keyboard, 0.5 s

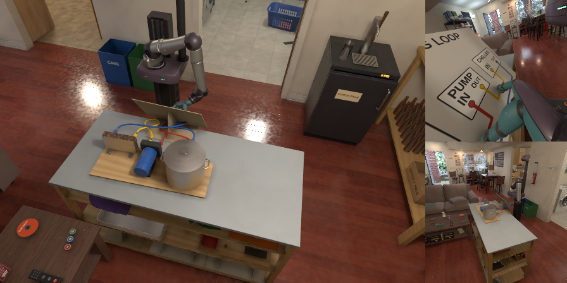R -175 1254 1317, -23 58 -78, -96 -1 28, 96, tips 15 -12 123, 24 106 124, 6 108 125, -10 40 66, -21 39 59. Base. Camera 1325, 3 75 66, 100 -4 0

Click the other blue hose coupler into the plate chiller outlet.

> r1 s12 e1 middle 0 -1 0
